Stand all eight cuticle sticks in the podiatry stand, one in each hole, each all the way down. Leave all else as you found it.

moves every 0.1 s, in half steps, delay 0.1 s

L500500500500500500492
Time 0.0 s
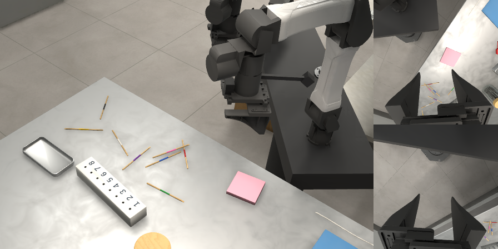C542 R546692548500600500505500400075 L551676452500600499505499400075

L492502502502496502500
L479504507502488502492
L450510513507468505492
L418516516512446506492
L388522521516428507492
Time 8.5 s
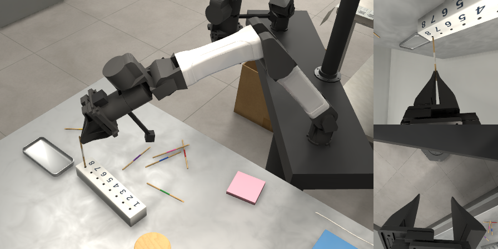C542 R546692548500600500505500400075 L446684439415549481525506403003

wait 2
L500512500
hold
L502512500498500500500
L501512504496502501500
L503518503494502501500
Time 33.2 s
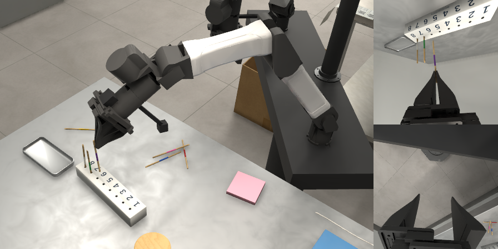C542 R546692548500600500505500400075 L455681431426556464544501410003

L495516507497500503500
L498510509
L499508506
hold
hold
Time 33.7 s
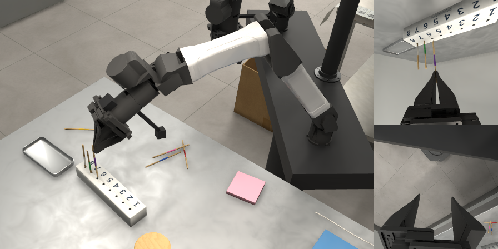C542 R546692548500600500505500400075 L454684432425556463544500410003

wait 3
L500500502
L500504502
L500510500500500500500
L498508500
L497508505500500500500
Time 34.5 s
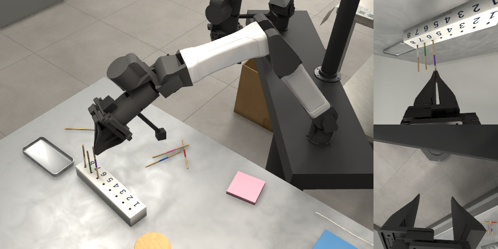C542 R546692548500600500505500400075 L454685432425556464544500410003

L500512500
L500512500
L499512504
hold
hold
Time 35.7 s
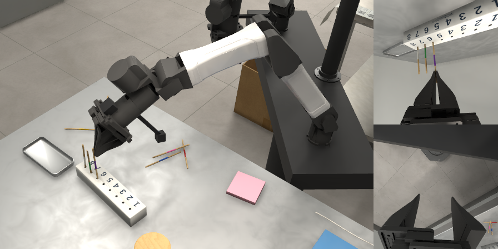C542 R546692548500600500505500400075 L454688432425555463544500410003

L500534502
L501534504
L500530500
L502526500
L500522502
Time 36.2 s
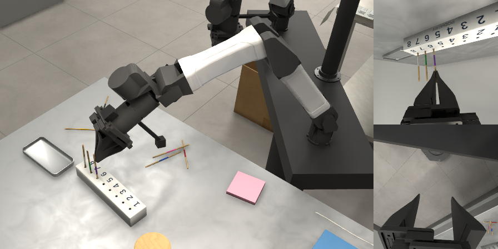C542 R546692548500600500505500400075 L454693432425555463544500410003

hold
hold
L502516502
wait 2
L502516502502498498513
hold
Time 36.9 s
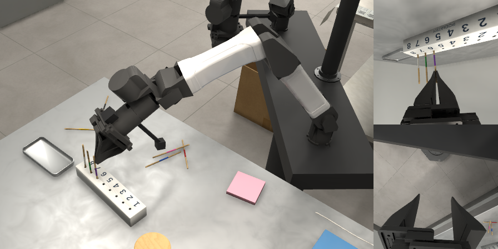C542 R546692548500600500505500400075 L454693432425555463544500410007

hold
hold
L505510503500500498500
L510500506
L518488516500502498500
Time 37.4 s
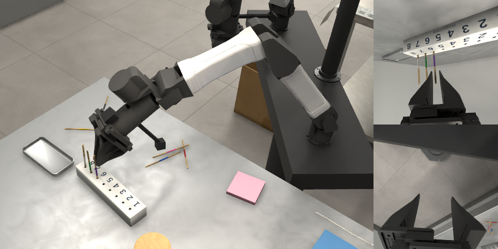C542 R546692548500600500505500400075 L455694432425555463544500410016

L527474529500504500500
L521474555502510498506
L501486588501522494500
L473502619502532489500
L453514638503540487500
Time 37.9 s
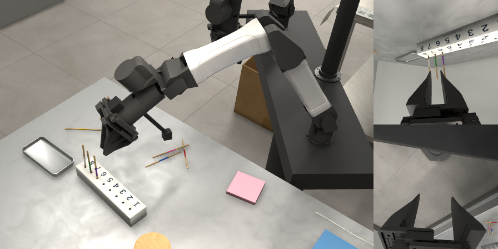C542 R546692548500600500505500400075 L456693446424559472534499406022

L429524641504540489500
L412546637504538489500
L412570630503536487500
L423586624503534487500
L446584606503528487500
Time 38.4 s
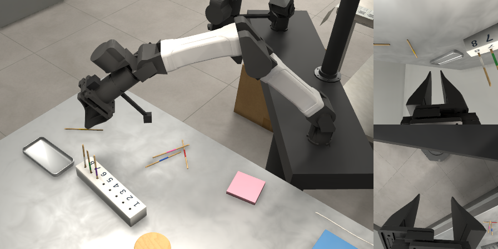C542 R546692548500600500505500400075 L437703477424565497505501400022

L469564579502520489500
L486538548501512494500
L496518528
hold
hold
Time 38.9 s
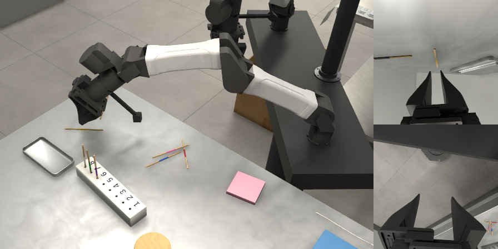C542 R546692548500600500505500400075 L435709485426568502498501400022

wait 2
L503504493502500498500
L507502484502498498500
L513512487501496494500
L518522488502496491500
L514520491
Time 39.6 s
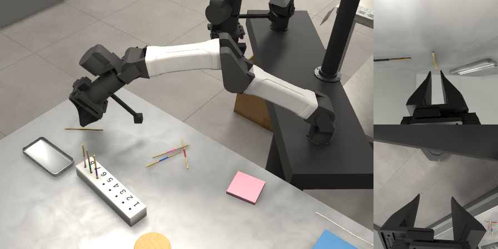C542 R546692548500600500505500400075 L437712483429570501500502400022

L510516492
L505514495502500500500
L502512498502500500500
L502510498
L502516498500500500500
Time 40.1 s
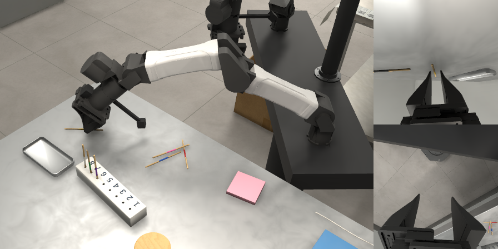C542 R546692548500600500505500400075 L438715482430571502500503400022

L502520498
L502520498
L502520498502500498478
hold
hold
hold
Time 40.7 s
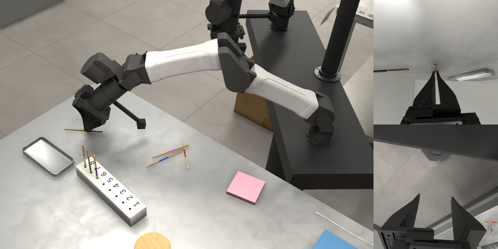C542 R546692548500600500505500400075 L438715482430571501501502400003

hold
hold
L500510502500502498506
L502496498
L512472479497506495500
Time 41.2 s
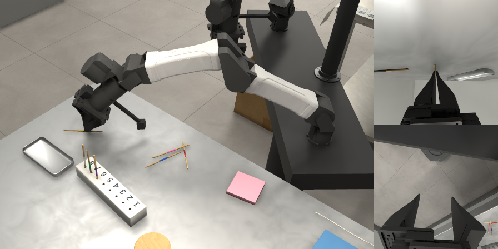C542 R546692548500600500505500400075 L438714481430571501500502400003

L525452464492512492500
L549434436489518486500
L572420412485524481500
L591414395485530479500
L604420388487534478500
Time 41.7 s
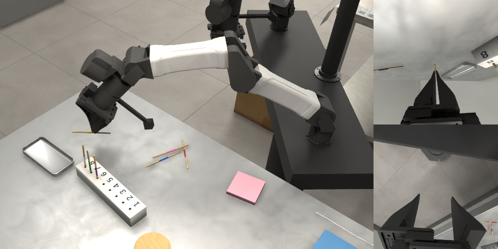C542 R546692548500600500505500400075 L449704467440580504486495401003

L612440389491538479500
L621468389495542479500
L630488393499546478500
L639496397504548481500
L647494407509548486500
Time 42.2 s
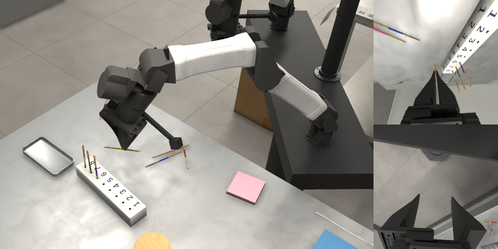C542 R546692548500600500505500400075 L478697440458589519453496412003

L654492420515550493500
L655492434521550503500
L651498450525548511500
L637524461525542521500
L618552469525536527500
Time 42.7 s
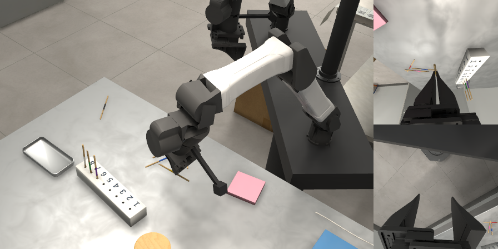C542 R546692548500600500505500400075 L510699427465582545425504434003

L592574481525526527500
L565582487520518524500
L538566494512510518500
L520550498
L508534500
